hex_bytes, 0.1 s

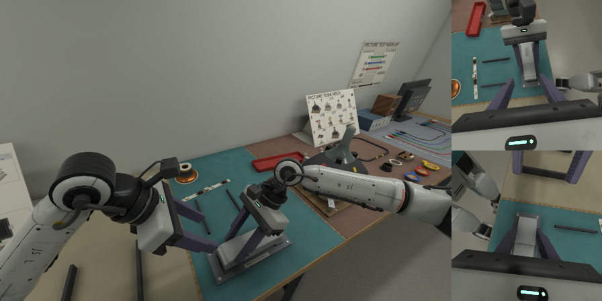R 25 479 257, -48 85 -24, -44 0 90, 51. L -49 367 233, 52 82 25, 44 -1 -90, 70. Base. Camera 530, 0 54 84, 100 0 0

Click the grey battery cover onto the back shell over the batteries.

7F97FF804800800800AAE800800800800800800740800800800
